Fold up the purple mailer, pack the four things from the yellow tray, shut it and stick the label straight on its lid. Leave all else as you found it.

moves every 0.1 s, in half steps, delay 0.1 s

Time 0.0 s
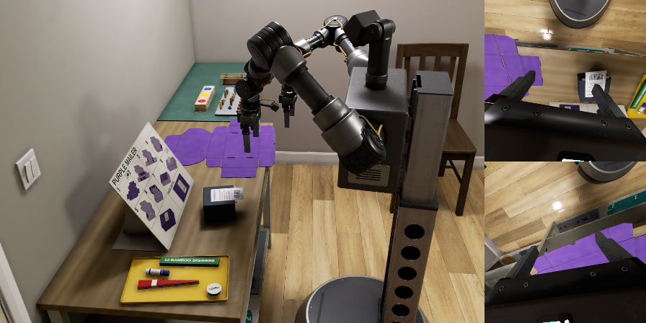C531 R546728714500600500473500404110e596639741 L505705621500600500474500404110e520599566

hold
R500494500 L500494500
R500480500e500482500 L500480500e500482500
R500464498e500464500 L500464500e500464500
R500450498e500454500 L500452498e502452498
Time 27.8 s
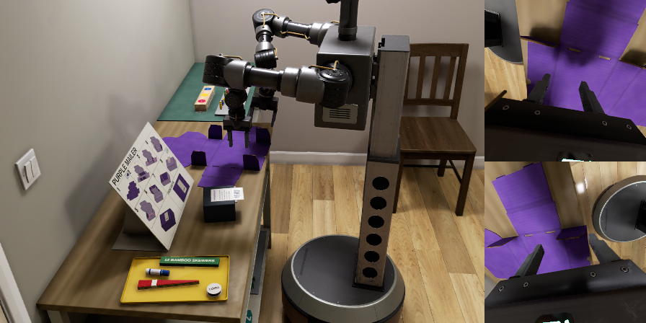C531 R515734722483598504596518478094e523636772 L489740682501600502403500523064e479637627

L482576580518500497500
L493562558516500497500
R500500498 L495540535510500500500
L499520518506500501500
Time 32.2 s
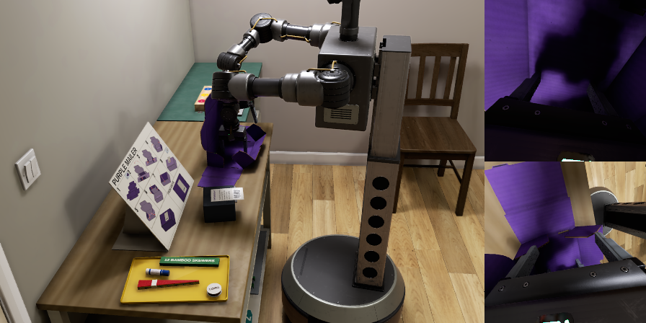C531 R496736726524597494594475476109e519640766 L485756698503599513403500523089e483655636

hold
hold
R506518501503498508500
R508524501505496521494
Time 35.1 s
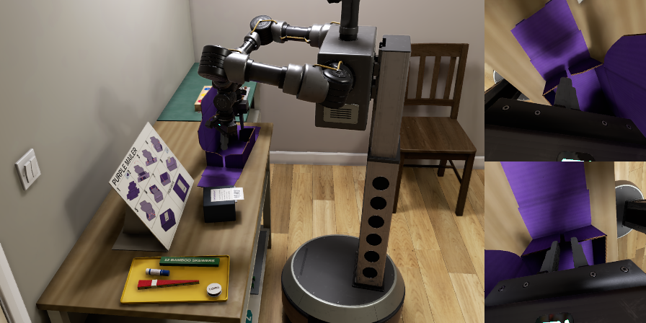C531 R489741727508600498597492477023e519642767 L475732661492600504448492585000e477626609

L455544396490566502500e495546395
L460556413492564501500e500552421
L464566429494562503500e502560435
L466568441494556503500e504558449
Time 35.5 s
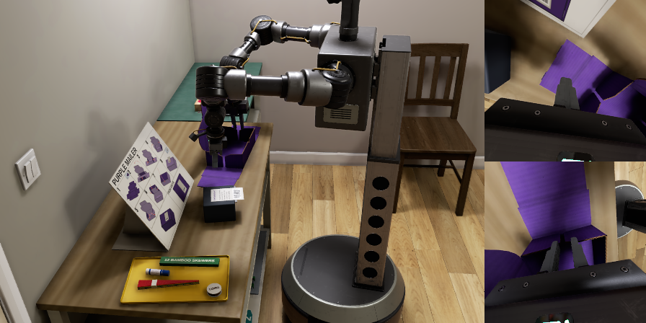C531 R489741727508600498597492477023e519643767 L467740638492600503493497600000e475635587

L475564457496540501500e504556463
R501528504500500498500 L487554480498522500500e505552479
L491544495e503540491
L496538503
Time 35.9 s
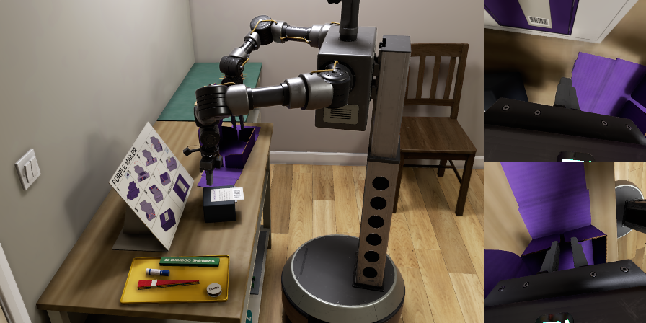C531 R489741727508600498597491477023e519643767 L462752628492600503522499597000e476647579

L497522509
L500512512
L498502514
L500502514
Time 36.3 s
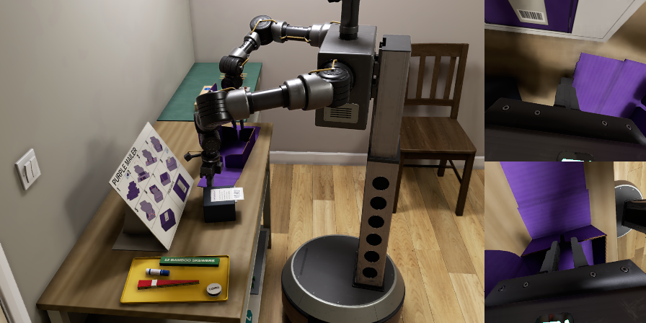C531 R489741727509600498597491477023e519642767 L462757629491600502523500597000e476651580

hold
L500502510
L500500510
L498496511
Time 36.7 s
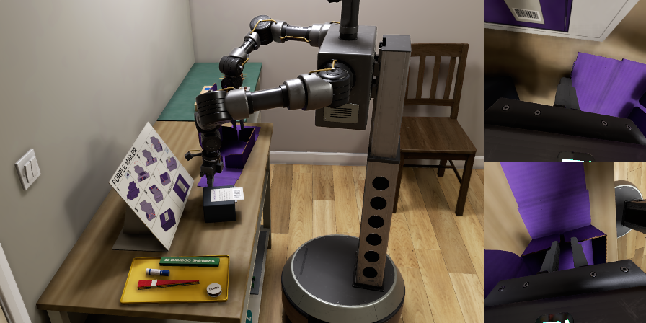C531 R489741727509600498597491477023e519642767 L462757630491600502523500597000e476651581

L498490511
L500484510
L500476512
L501470516
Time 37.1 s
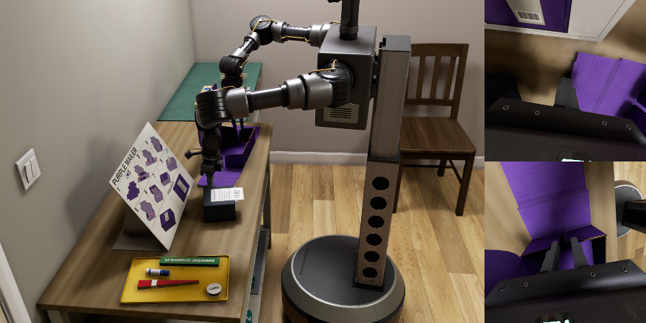C531 R489741727509600498597491477023e519642767 L463755630491600502523501597000e476650581

L501464522
L503460530
L505462544513500504500
R501528504 L508472553524500508510
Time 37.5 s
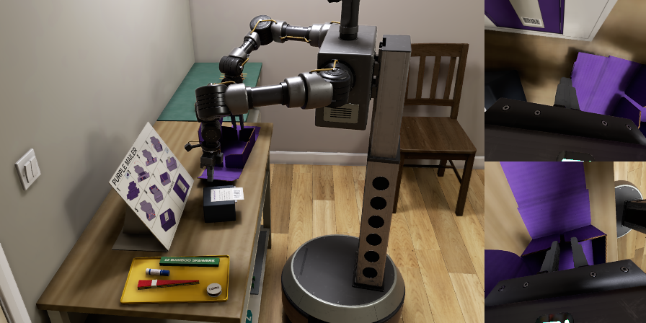C531 R489741726509600498597491477023e519642767 L463747632491600501523501597000e476645582

L509484555534500511508
L508498553538498510522
L505498546542496510500
L504494538540496508500e522530434
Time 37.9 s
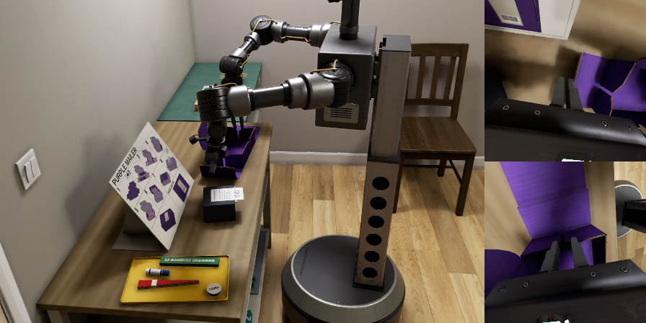C531 R489741726509600498597491477023e519642767 L465743642483596521523483596010e478646573

L500494524525498504500
R501528504 L498498511510500500500
hold
hold
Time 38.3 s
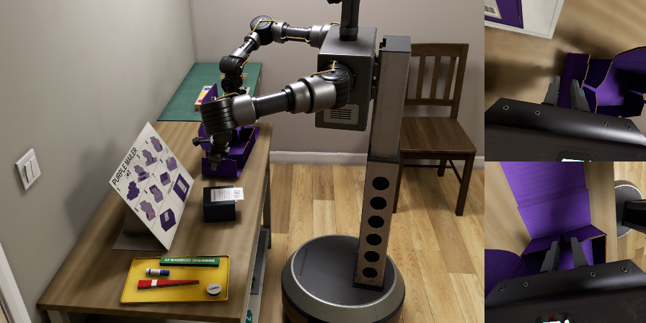C531 R489741726509600498597491477023e519643767 L466741646479590539522466591022e480650565

hold
hold
L500494528516496501519
L505482556535494503532
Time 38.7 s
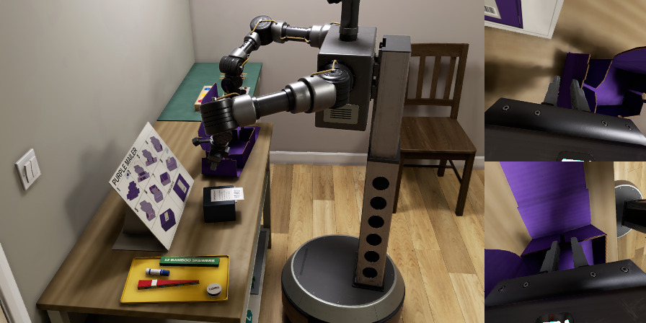C531 R489741726509600498597491477023e519643767 L466741646479590539522466591022e481650564

L508480574543492503500
R501528504 L509482580543492503526
L511494581537492502500
L510506575529492503503e504558515
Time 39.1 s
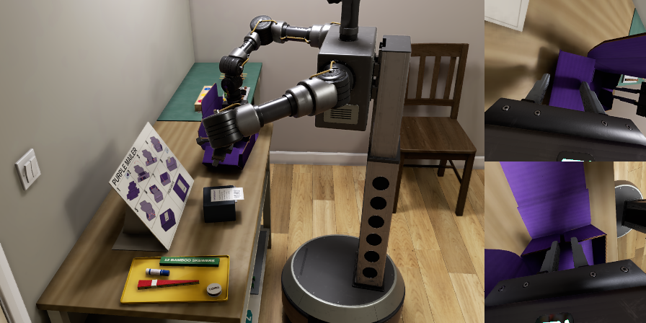C531 R489741726509600498597491477023e519643767 L469737659474575560519442580063e484660560

L506514564517494503500e497544531
L504514548505496505500e492526538
L501518532485496508500
L499526520467496511500
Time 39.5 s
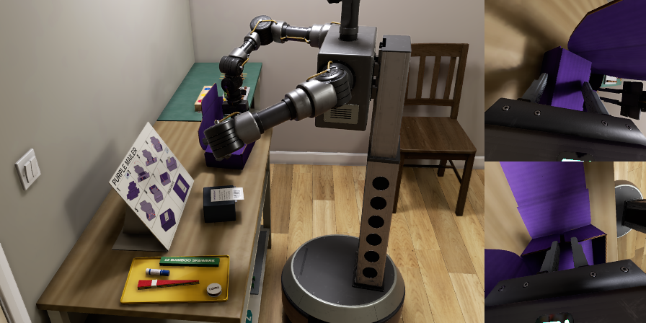C531 R489741726509600498597491477023e519643767 L471738672469566569517433572067e483669565

L496528513457498513500
L493528505456498513493
L490526502457498511500
L490526502457500511485
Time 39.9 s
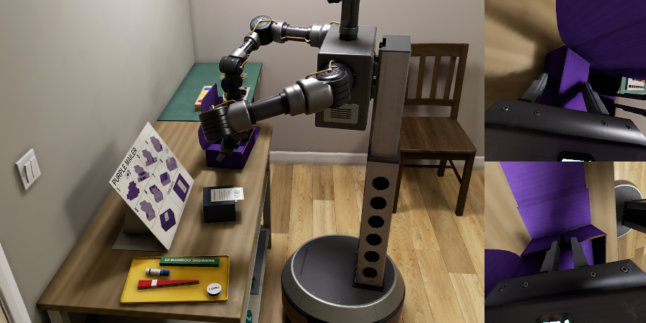C531 R489741726509600498597491477023e519643767 L471743675461578550521455587066e477663584

L488526498461500510500
L488528500465500508490
L485530492467498507483e506490588
L487528492471500507490
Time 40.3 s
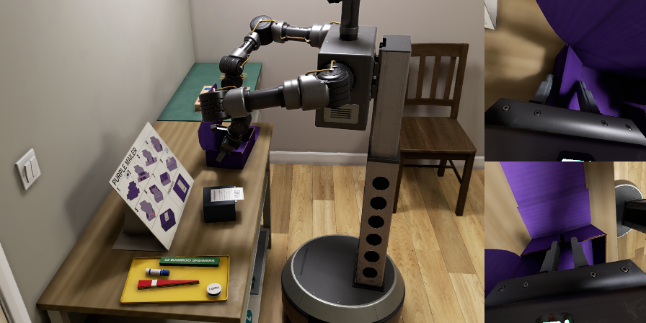C531 R489741726509600498597491477023e519643767 L470747674455585527523482596042e476659605

L487528492476500504483
L486524486484500503490
L489526492494500501493
L487532492
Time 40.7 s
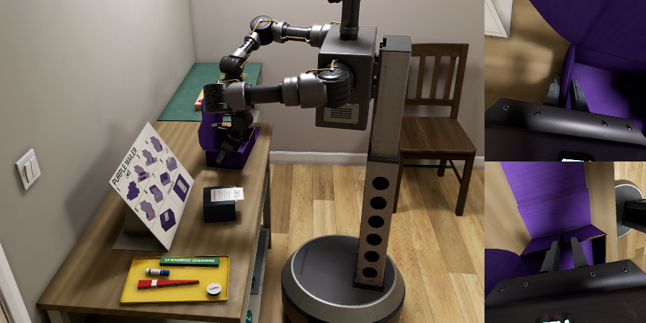C531 R489741726508600498597491477023e519643767 L469750672451586513523499597019e477658617

L489528492
L487530494498500500491
L487528496500502502492
L488528500503502504496
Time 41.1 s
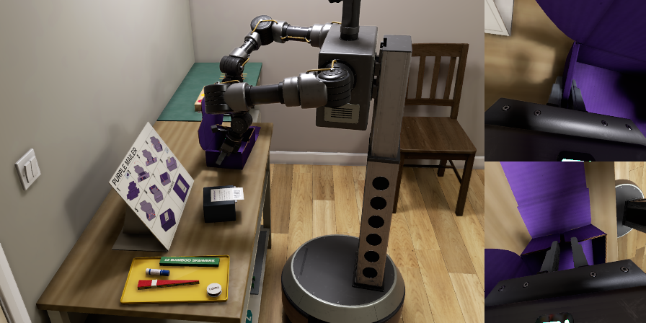C531 R489741726508600498597492477023e519643767 L469752671452587510522500598010e477659617

hold
hold
hold
hold
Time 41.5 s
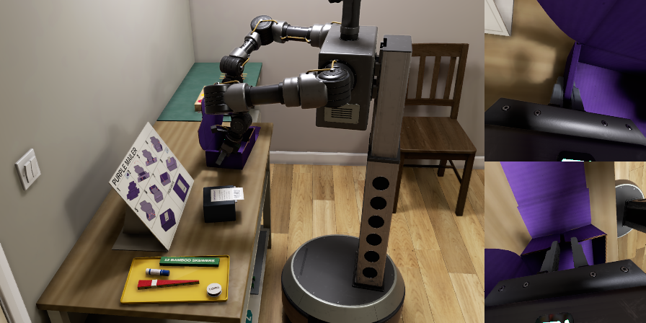C531 R489741726508600498597492477023e519643767 L469752670452587511523500597008e477659616

hold
L486534502
L484538503500500502508
L484540503
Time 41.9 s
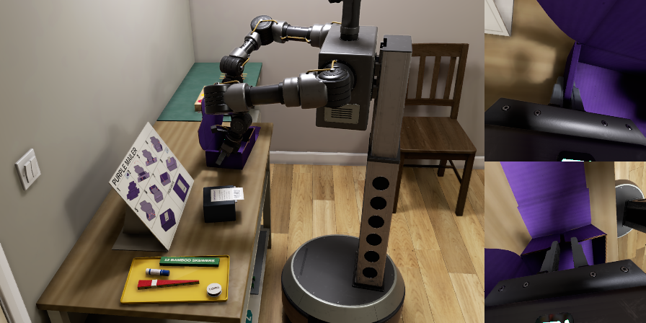C531 R489741726508600498597492477023e519643767 L469752670452587511523500597008e477659616

L484542503
L482534501
L480532501502500510500
hold
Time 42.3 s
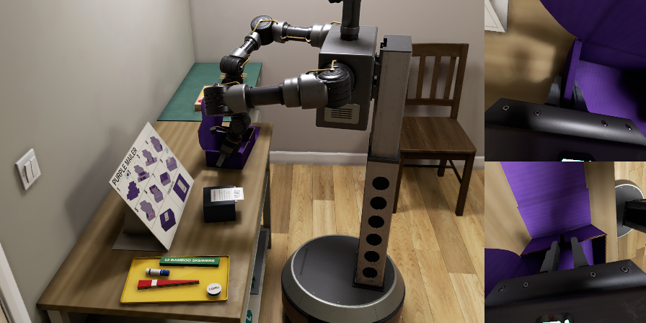C531 R489741726508600498597492477023e519643767 L469754671456589511524499597016e477660615

L480532499502498510490
hold
L480530499500498512500
hold
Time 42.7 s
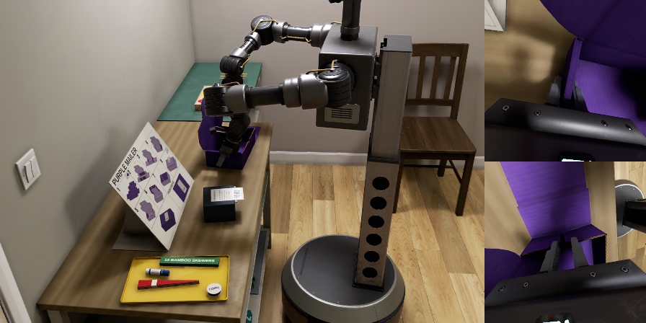C531 R490741726508600498597492477024e519643767 L469754671456589512524499597012e477660615

hold
hold
R501514504502500502500
R499498506503498508476 L480528503
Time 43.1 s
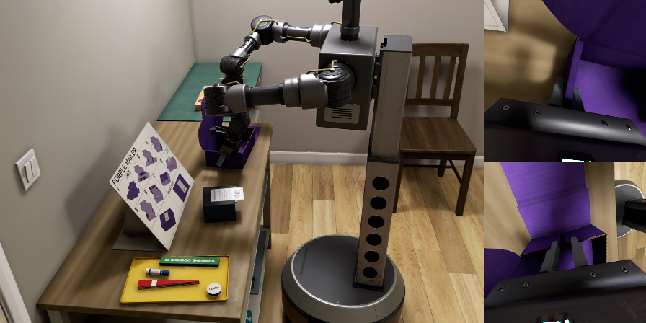C531 R490741726508600498597492477024e519643767 L469754670456589510523500597009e477660616

R495480517504484512500 L486520502503500508500
R484464529502468514500e516454522 L490512500503500504500
R475468545504450512500 L480506501502500502500
R471482557505434507500 L466500501500500502500
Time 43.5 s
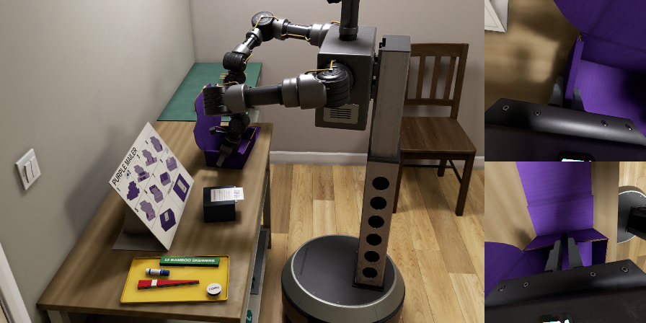C531 R489737730500600501599500488005e522637770 L469754671457590511523500597009e477660615

R468492564505426503500 L452500502
R468494564505424503500 L444500503
R468496564503424506500 L440500504
R472502565505424503500 L444504503
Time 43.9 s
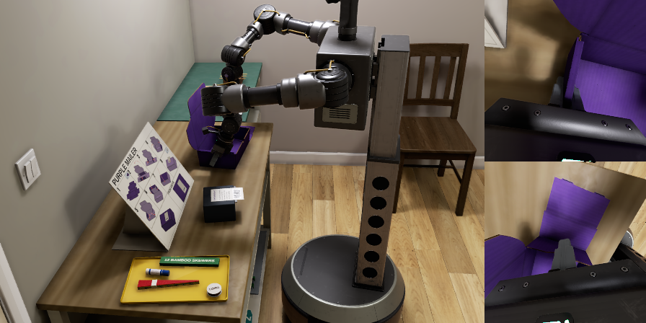C531 R482734742495600503593503538000e525632775 L460754672457590510524500597009e476659613

R480516564505432503500e514510522 L464512504
R488532563504438501500e517534532 L486520500
R494548566504442501500e520546535 L494522501
R497558567504444499500e519552533
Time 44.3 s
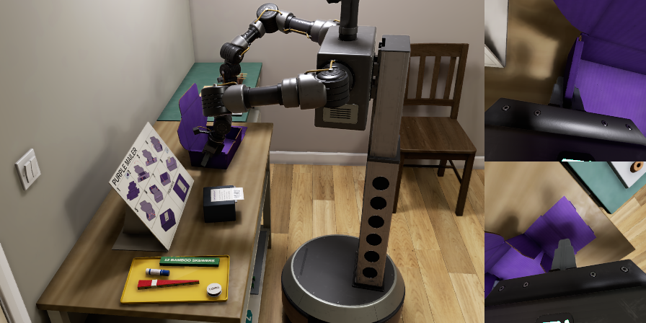C531 R478736756492600502563503578000e528634780 L453754672457590510523500597009e476659613

R498564563504448499500e516552524
R497562555504456499500e511546517
R498554537504470499500e506546509
R497548519502484500500
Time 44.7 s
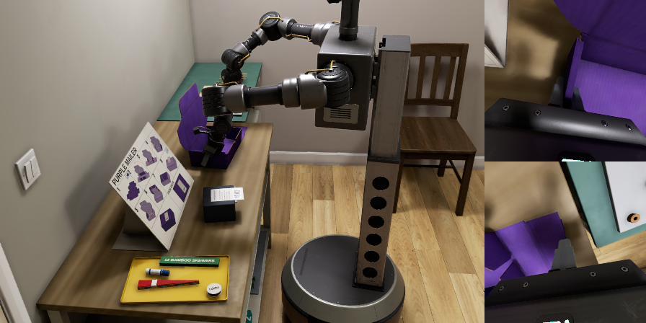C531 R478748769491600502530501595000e531644785 L453754672457590510523500597009e476659613

R497542505
R496534501
R495520495
R493508491
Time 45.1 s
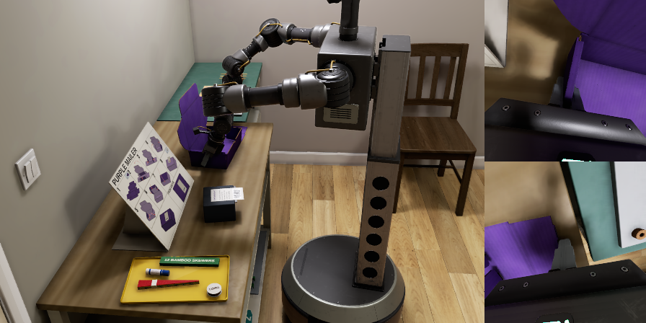C531 R478756771492600502523500597000e531651785 L453754672457590510523500597009e476659613

R492502487
R494504489
hold
R494504491
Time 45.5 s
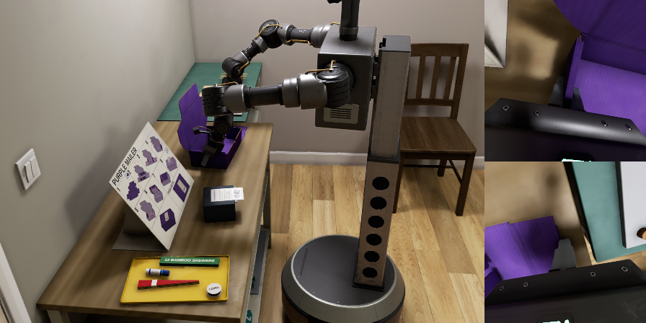C531 R478757770491600503524499597000e530651784 L453754672457590510523500597009e476659613

R494500489 L496522501
R492496489
R492492489
R492486489
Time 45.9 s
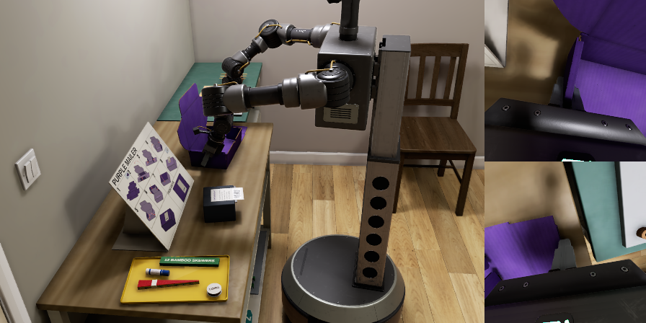C531 R478756770491600504524498597000e530651783 L453754672457590510523500597009e476659613

R494476487
R493468483
R490464477
R489462469496498501500
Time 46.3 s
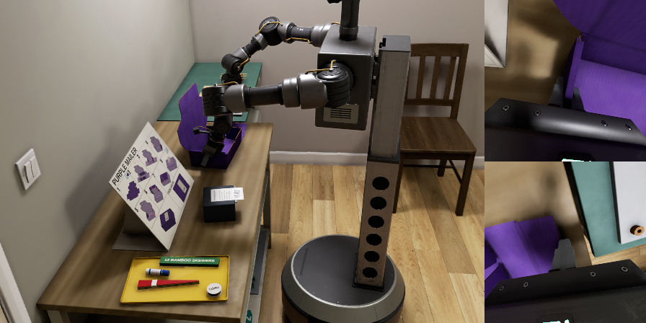C531 R478752769491600504524498597000e531648784 L453754672457590510523500597009e476659613

R487466457489498510500
R486472450481500519510
R485486446474502524508
R484498452470502525522
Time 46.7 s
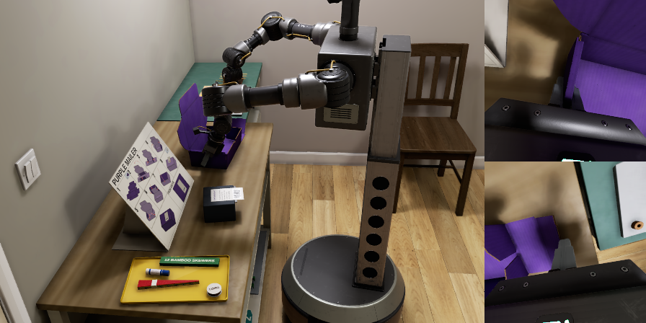C531 R476743763484599498524505597000e534644787 L453754672457590510523500597009e476659613

R485498460468502525500 L496522501
R486494466468504525500
R490496477478502516500
hold
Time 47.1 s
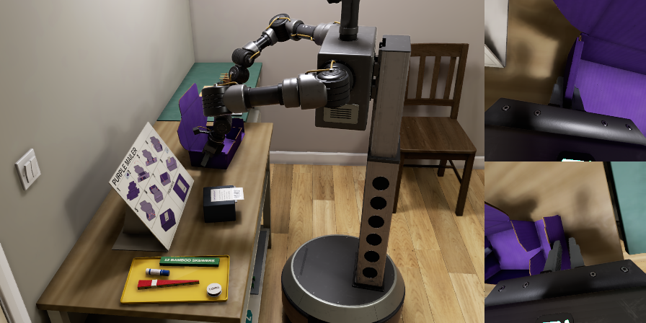C531 R474742754466592478522530593022e544649797 L453754672457590510523500597009e476659613

hold
hold
hold
hold
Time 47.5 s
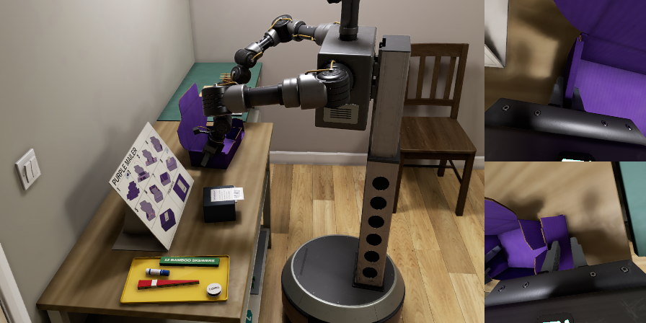C531 R474741753464590475521534592022e545650798 L453754672457590510523500597009e476659613

hold
L488524502503500508507
L481528505504500514500
L479532505
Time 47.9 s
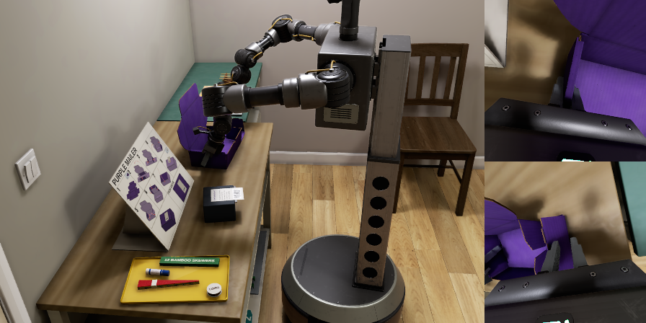C531 R474741753464590475521534592022e545650798 L453754672457590511524500597009e476659613

L482536503502500514500
L484536501502500512500
hold
hold
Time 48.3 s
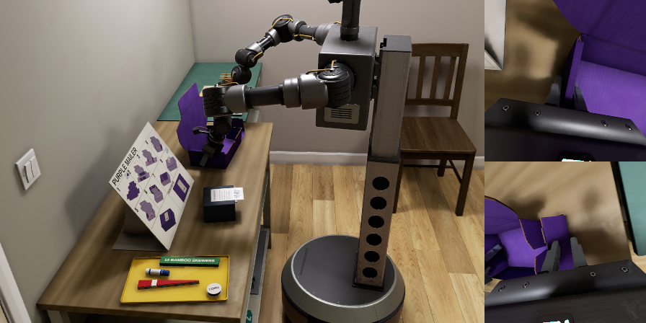C531 R474741753463590475521534592022e545650798 L452754673456589512524499597016e476659612

R490496477485504508519e518506513 L484532501
R487484454470510517532 L482528501
R481480434463510522500 L482526503
R474484425463508522540 L480524503500502512500
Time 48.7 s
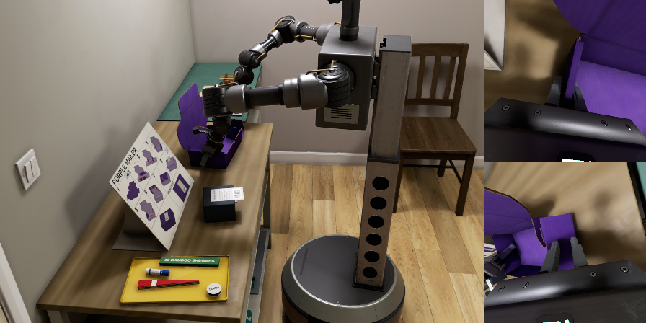C531 R473738747455582466522547585030e549652801 L452753673456589512525499597016e476659612

R472496425469508519500 L482524503
R471508430474508516515 L486524500
R476514441485506510500
R481516456499504506500 L488524500502498510500
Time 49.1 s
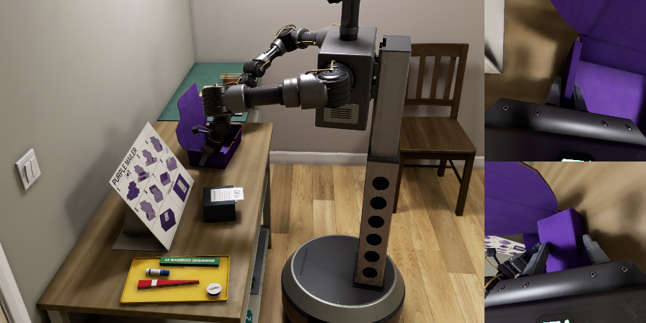C531 R468737731442567453519567572067e551662801 L451753673456589512526500597016e476659612

R483518472518504501500e463496473
R487526484534504495500e448478464
R489528494543502491500e438468455
R490528500545502491492
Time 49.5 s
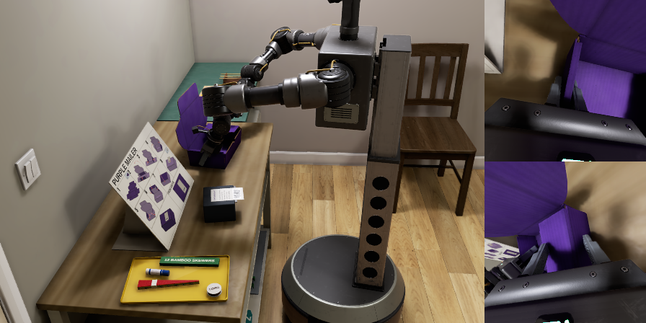C531 R466741726441573465521555581067e544663795 L451753673455589513526499597016e476659612

R490528504543502491500
R490528504541502491485
R491528506539500490500
R491530506535500490490
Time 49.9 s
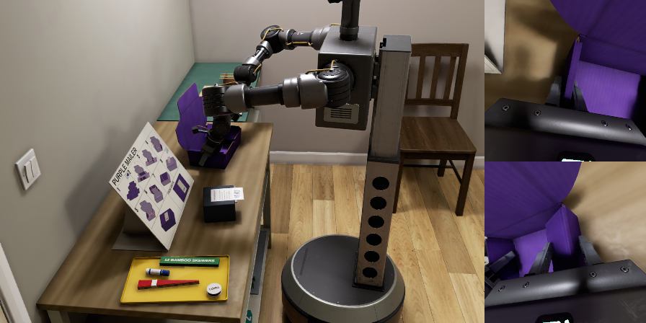C531 R466745726445583490524527593051e532658784 L451753673455589512526500597016e476659613

R490530514531500491484
R492532513527500492490
R492530513521500493483 L490526500
R495526517513500494483
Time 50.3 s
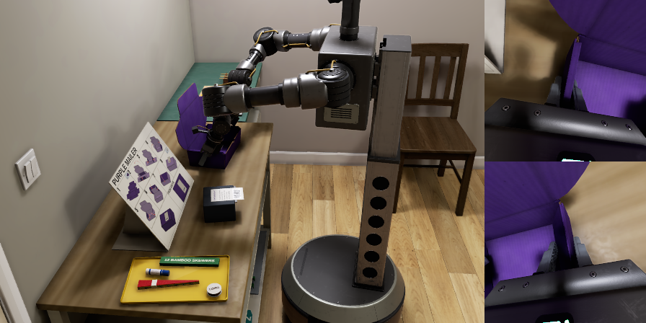C531 R465749729450586509525504597027e523657772 L451753673455589512525499597016e476659612

R494530513
R494536511502500498500
R493534509
R493530509500500498491 L490526502
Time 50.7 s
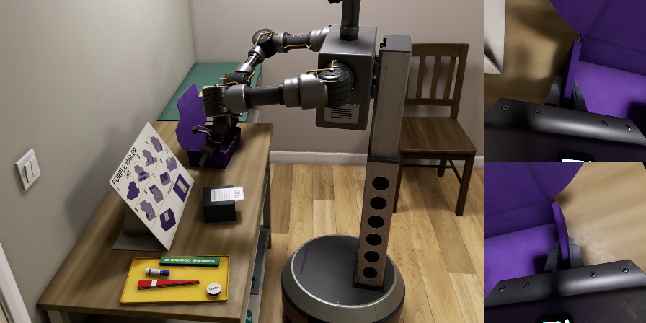C531 R465752730451586513525500597015e522658769 L451753673455589512525499597016e476659612

hold
R491528506500498502500 L492526501
hold
hold
hold
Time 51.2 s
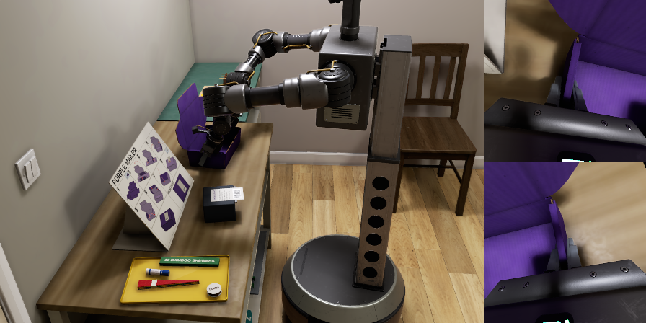C531 R466752731452587513526500597008e522658770 L451753673455589512525499597016e476659613

R487532506
R481538507500498502507
R481540507
R481542507
R481542507
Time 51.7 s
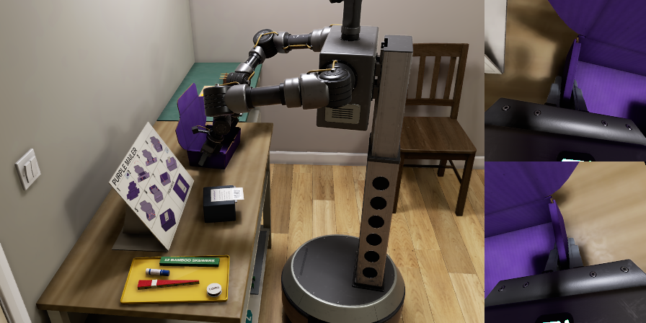C531 R466753731453588512525500597016e522659769 L451753673455588512525499597016e476659613

hold
hold
R483534509503502508491
hold
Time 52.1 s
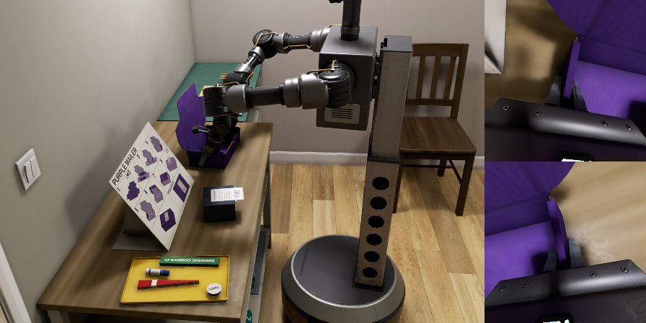C531 R465753731455589511524501597015e522659769 L451753673455588512525499597016e476659613

hold
hold
hold
R481532509504502510497
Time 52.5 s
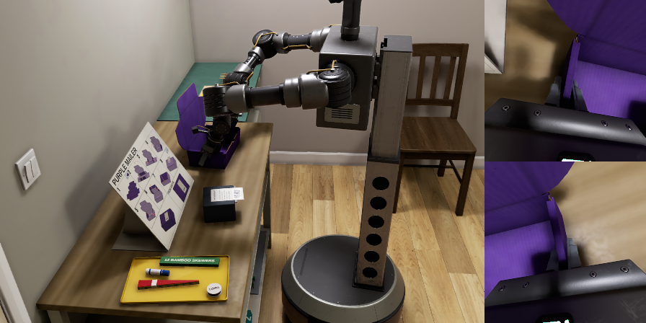C531 R465753731455589511525500597009e522659769 L451753673455588512525499597016e476659613

Re499514494
hold
R481532507504502510507
hold
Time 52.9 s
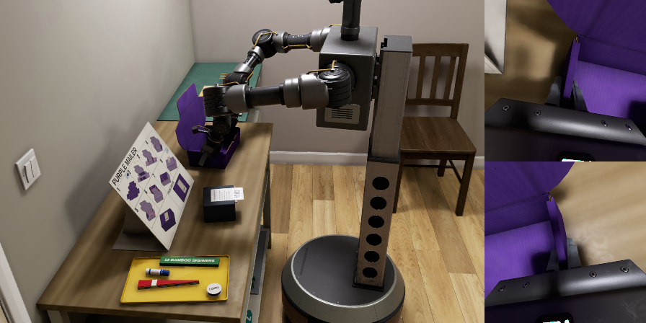C531 R465753731456589511525500597008e521658768 L451753673455588512525499597016e476659613

hold
hold
hold
R483532509
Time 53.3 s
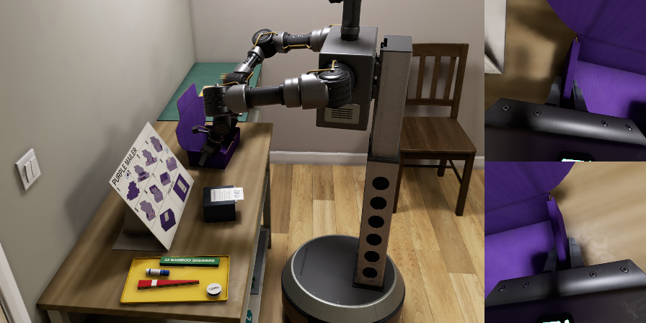C531 R465753731455589511524500597015e521658768 L451753673455588512525499597016e476659613

R483532509504502510500
hold
hold
hold
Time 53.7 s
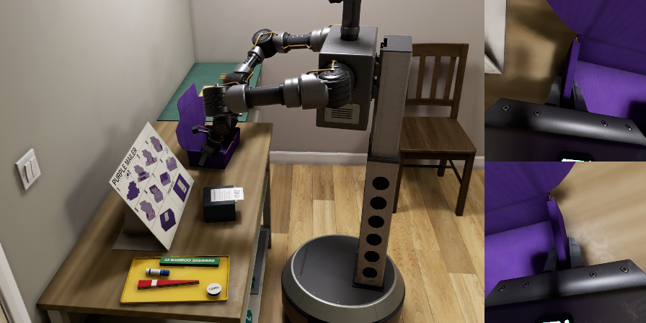C531 R465753731455589511524500597015e521658769 L451753673455588512525499597016e476659613

hold
hold
hold
R483520509504502510506 L490516502501500508506e501502504
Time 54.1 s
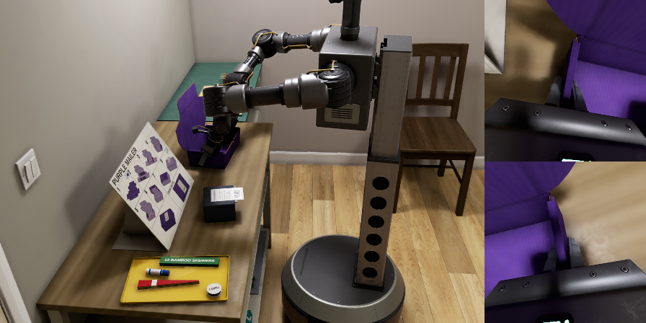C531 R465753731455589511524500597015e521658768 L451753673455588512525499597016e476659613

R483506509 L490504502
R481482507504500510500 L488480500502498510500
R488460504 L488460500
R494454503 L494456499
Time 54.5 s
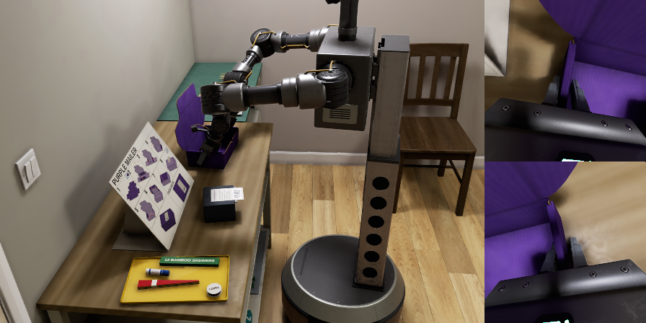C531 R463751731454588512524500597022e521657769 L449750673453588512524500597022e476657613

R502462500 L502464500
R502482500 L504482499
hold
hold
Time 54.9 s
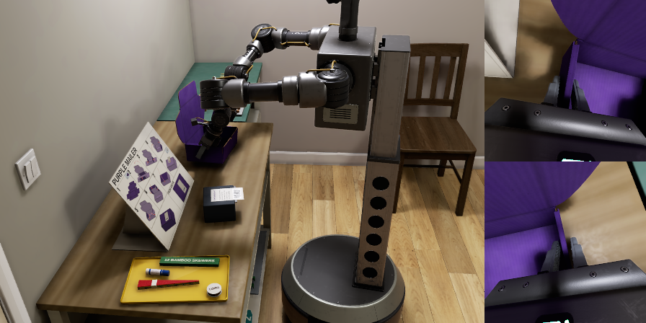C531 R463744731452587513524499597021e521652770 L449744673451587512524500597022e475652612

R500502500
hold
hold
hold
